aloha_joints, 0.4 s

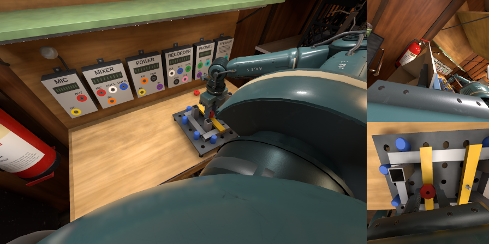R joints 74 101 -94 116 -96 71 26, 289 -476 102, 0 0 -100, -16 -99 0, 36. L joints 49 124 -77 88 26 83 99, 293 539 408, 70 -71 -1, -62 -62 48, 3. Torso joints 463. Base. Head -49 48. Camera 81 -59 549, 44 -50 -74, -75 -66 0
[0.862, 2.165, -1.344, 1.530, 0.449, 1.457, 1.724, 0.03, 1.291, 1.763, -1.633, 2.033, -1.676, 1.247, 0.449, 0.32, 0.463, 0.000, 0.000, 0.000, -0.850, 0.840]

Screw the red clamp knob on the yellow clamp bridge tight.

[0.866, 2.164, -1.347, 1.531, 0.458, 1.460, 1.725, 0.00, 1.309, 1.762, -1.647, 2.029, -1.675, 1.251, 1.342, 0.23, 0.463, 0.000, 0.000, 0.000, -0.849, 0.840]
